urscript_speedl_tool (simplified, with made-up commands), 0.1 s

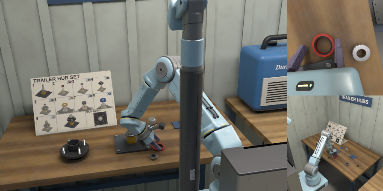R 35 767 1193, 62 78 2, 3 0 -100, 72. Base. Camera 791, -2 39 92, 100 4 0

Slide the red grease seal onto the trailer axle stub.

speedl(in_tool([-0.011, 0.000, 0.018, 0.00, 0.00, 0.00]), a=5)
rq_move(0)
set_base([0.000, 0.000, 0.00])
